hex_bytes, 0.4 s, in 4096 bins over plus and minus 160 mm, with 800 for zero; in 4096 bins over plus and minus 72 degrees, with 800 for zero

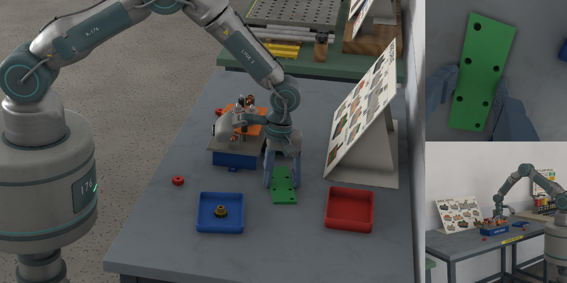R 164 929 1561, -9 100 -1, -100 -9 -4, 57. Base. Camera 941, 1 46 89, 100 -2 0

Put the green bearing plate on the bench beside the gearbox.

8018037F47FC8008003EF800800800
